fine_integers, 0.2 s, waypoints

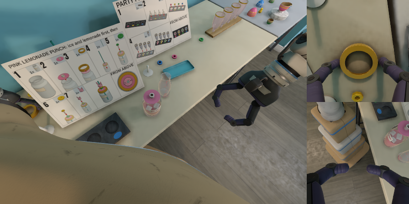R 303 -102 212, -38 38 -85, 71 71 0, 30, tips 0 -24 130, 0 23 131. L 103 656 16, 0 0 -100, -71 71 0, 76, tips 0 50 146, 0 -43 147. Base. Camera 80 26 582, 44 17 -88, 37 -93 0
30336,-10181,21220,-9977,-24073,-2893,3019,0,-2373,13024,0,2307,13070,10310,65595,1583,12046,-29010,-8,7640,0,5041,14617,0,-4258,14659,0,0,0

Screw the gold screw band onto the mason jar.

30333,-10189,21220,-9977,-24072,-2894,3024,0,-2438,12976,0,2318,13062,10305,65600,1559,12043,-29005,-23,7220,0,5074,14615,0,-3758,14659,3,-1,-5
